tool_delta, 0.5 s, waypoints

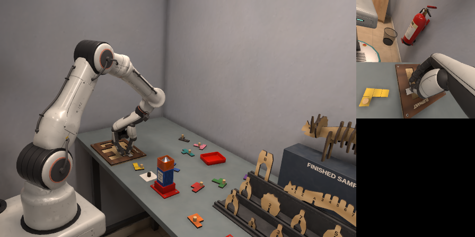R -219 630 1252, 2 100 2, -100 2 7, 2, tips 21 53 176, 34 76 178, 9 76 178, -14 58 87, -30 57 79. Base. Camera 665, 2 34 94, 100 -5 0

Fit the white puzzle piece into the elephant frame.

R500500501498500500505t500498500i500503500m500503500r500500500l500500501 B500500500
